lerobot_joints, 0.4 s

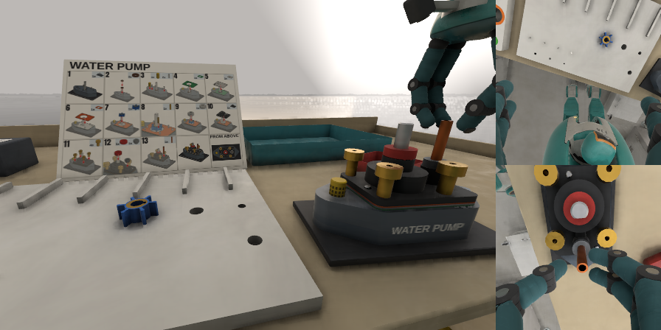R joints 68 116 -50 128 112 -84 57, 304 -396 157, -1 -1 -100, 92 -39 0, 22, tips 0 -20 145, 12 18 147, -12 18 147. L joints 131 45 -68 72 -62 115 -25, 435 65 398, 0 0 -100, 0 -100 0, 126, tips 0 75 145, 12 -74 147, -12 -74 147. Torso joints 469. Base. Head -29 18. Camera 189 -45 182, 83 -45 -31, -48 -88 0
{"right_j1.pos": 67.9, "right_j2.pos": 116.3, "right_j3.pos": -49.6, "right_j4.pos": 128.4, "right_j5.pos": 112.2, "right_j6.pos": -83.5, "right_j7.pos": 57.4, "right_grip.pos": 17, "right_thumb_x.pos": 0.0, "right_thumb_y.pos": -20.3, "right_thumb_z.pos": 145.4, "right_index_x.pos": 11.5, "right_index_y.pos": 18.5, "right_index_z.pos": 146.6, "right_middle_x.pos": -11.5, "right_middle_y.pos": 18.5, "right_middle_z.pos": 146.6, "left_j1.pos": 130.7, "left_j2.pos": 45.1, "left_j3.pos": -68.2, "left_j4.pos": 72.4, "left_j5.pos": -61.7, "left_j6.pos": 114.9, "left_j7.pos": -24.7, "left_grip.pos": 100, "left_thumb_x.pos": 0.0, "left_thumb_y.pos": 75.1, "left_thumb_z.pos": 145.4, "left_index_x.pos": 11.5, "left_index_y.pos": -74.1, "left_index_z.pos": 146.5, "left_middle_x.pos": -11.5, "left_middle_y.pos": -74.1, "left_middle_z.pos": 146.5, "t1.pos": 468.8, "forward.pos": 0.0, "left.pos": 0.0, "turn_left.pos": 0.0, "pan.pos": -28.6, "tilt.pos": 18.3}

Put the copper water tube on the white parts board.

{"right_j1.pos": 66.7, "right_j2.pos": 116.3, "right_j3.pos": -50.6, "right_j4.pos": 129.2, "right_j5.pos": 110.9, "right_j6.pos": -81.5, "right_j7.pos": 57.7, "right_grip.pos": 17, "right_thumb_x.pos": 0.0, "right_thumb_y.pos": -21.1, "right_thumb_z.pos": 144.7, "right_index_x.pos": 11.5, "right_index_y.pos": 19.0, "right_index_z.pos": 146.9, "right_middle_x.pos": -11.5, "right_middle_y.pos": 19.0, "right_middle_z.pos": 146.9, "left_j1.pos": 130.7, "left_j2.pos": 45.1, "left_j3.pos": -68.2, "left_j4.pos": 72.4, "left_j5.pos": -61.7, "left_j6.pos": 114.9, "left_j7.pos": -24.7, "left_grip.pos": 100, "left_thumb_x.pos": 0.0, "left_thumb_y.pos": 75.1, "left_thumb_z.pos": 145.4, "left_index_x.pos": 11.5, "left_index_y.pos": -74.1, "left_index_z.pos": 146.5, "left_middle_x.pos": -11.5, "left_middle_y.pos": -74.1, "left_middle_z.pos": 146.5, "t1.pos": 468.8, "forward.pos": -0.2, "left.pos": 0.1, "turn_left.pos": 0.0, "pan.pos": -28.4, "tilt.pos": 18.2}
